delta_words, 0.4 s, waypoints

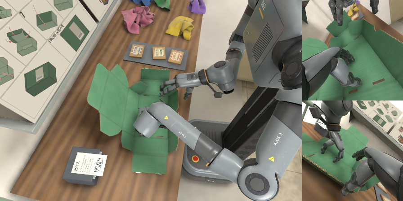R 115 699 511, -39 92 2, -92 -39 0, 96, tips 16 -13 122, 29 106 123, 6 107 125, -13 40 66. L 2 789 413, -1 100 0, 7 0 -100, 61, tips 17 -8 124, 27 -84 125, 6 -87 125, -16 -87 121. Base. Camera 808, 2 83 56, 100 -2 0

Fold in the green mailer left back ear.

R left 28 down 38 near 6 cw 3 tipleft 1t500501500i500500500m500500500r500500500 L right 3 down 16 near 2 tipnear 1 tipright 1 close 1t501496500i500499500m500498501r500500500 B500500500
